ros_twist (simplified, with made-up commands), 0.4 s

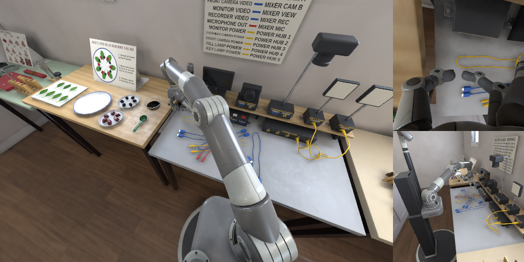R 624 462 75, 0 -10 -99, -1 -99 10, 12, tips 0 -19 158, 30 125 157, 0 17 160, -30 122 159. Base. Head 16 52. Camera 12 178 700, 59 17 -79, 28 -96 0

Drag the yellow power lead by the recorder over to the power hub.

twist: {linear: {x: 0.001, y: 0.000, z: -0.007}, angular: {x: 0.00, y: 0.00, z: 0.00}}
gripper: {position: 0.013}
thumb: {thumb_x: 0.000, thumb_y: 0.000, thumb_z: 0.000}
index: {index_x: 0.000, index_y: 0.000, index_z: 0.000}
middle: {middle_x: 0.000, middle_y: 0.000, middle_z: 0.000}
ring: {ring_x: 0.000, ring_y: 0.000, ring_z: 0.000}
cmd_vel: {linear: {x: 0.000, y: 0.000}, angular: {z: 0.000}}
head: {pan: 0.00, tilt: 0.00}
